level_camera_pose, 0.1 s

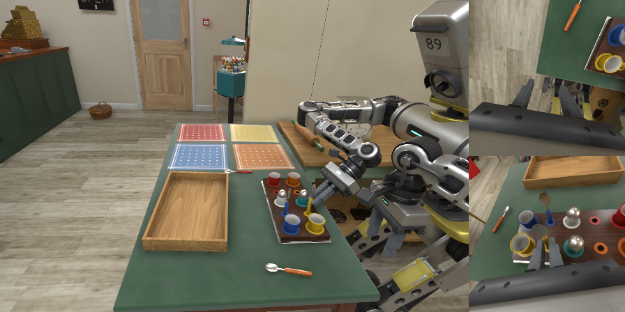R 263 466 623, -72 66 -21, -29 0 96, 10. L 333 403 402, 0 100 0, -8 0 100, 50. Base. Camera 543, 2 46 89, 100 -4 0
R566617406428566479471500596010 L583601351500600500492500600050 B500500500

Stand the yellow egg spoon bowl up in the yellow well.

R566618406428566479471500596006
